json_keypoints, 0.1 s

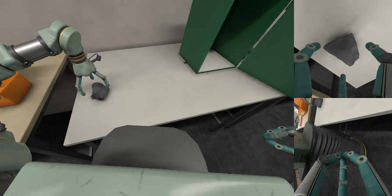R 212 -399 940, 13 76 -64, -10 -63 -77, 0, tips 0 -7 147, 6 4 147, -6 4 147. L 469 310 897, 0 0 -100, 4 -100 0, 125, tips 0 71 147, 61 -35 146, -61 -35 146. Base. Head 3 52. Camera 98 3 1277, 61 3 -79, 5 -100 0
{"right": {"points": [196.1, -489.8, 1016.7, 213.2, -392.5, 947.9, 211.1, -405.1, 932.5], "thumb": [0.0, -6.7, 146.7], "index": [6.5, 4.2, 147.2], "middle": [-6.3, 4.3, 147.3]}, "left": {"points": [468.5, 310.1, 1017.2, 471.2, 237.7, 897.0, 466.0, 383.1, 897.4], "thumb": [0.0, 71.1, 146.6], "index": [61.0, -35.3, 146.5], "middle": [-61.1, -35.4, 146.5]}, "base": [0.0, 0.0, 0.000], "head": [0.051, 0.908]}

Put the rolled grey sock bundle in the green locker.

{"right": {"points": [196.0, -489.5, 1016.4, 213.2, -392.2, 947.6, 211.1, -404.9, 932.0], "thumb": [0.0, -1.9, 144.3], "index": [0.3, 1.0, 143.6], "middle": [0.5, 0.2, 144.1]}, "left": {"points": [468.0, 316.5, 989.1, 470.8, 244.0, 868.9, 465.6, 389.6, 869.3], "thumb": [0.0, 71.5, 145.8], "index": [61.1, -35.5, 146.8], "middle": [-61.4, -35.5, 146.7]}, "base": [0.0, 0.1, 0.000]}
